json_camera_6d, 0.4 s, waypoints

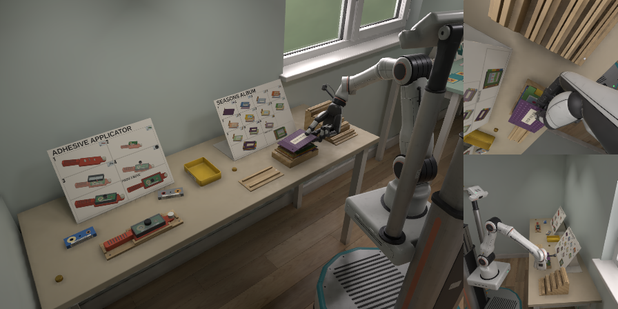R 366 -97 1644, -83 52 -20, 32 74 59, 0, tips 17 57 176, 29 74 178, 4 75 177, -14 61 79, -31 59 72. Base. Camera 924, -4 -84 -54
{"arm": {"position": [0.366, -0.097, 1.644], "rotation": [-0.460, -0.428, 0.778, 0.317, 0.740, 0.594], "gripper": 0.000, "thumb": [0.017, 0.057, 0.176], "index": [0.029, 0.074, 0.178], "middle": [0.004, 0.075, 0.177], "ring": [-0.014, 0.061, 0.079], "little": [-0.031, 0.059, 0.072]}, "base": [0.000, 0.000, 0.000]}

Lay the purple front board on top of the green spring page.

{"arm": {"position": [0.364, -0.093, 1.646], "rotation": [-0.467, -0.449, 0.761, 0.317, 0.719, 0.619], "gripper": 0.000, "thumb": [0.027, 0.096, 0.158], "index": [0.029, 0.053, 0.169], "middle": [0.007, 0.059, 0.168], "ring": [-0.015, 0.060, 0.080], "little": [-0.031, 0.059, 0.072]}, "base": [0.000, 0.000, 0.000]}
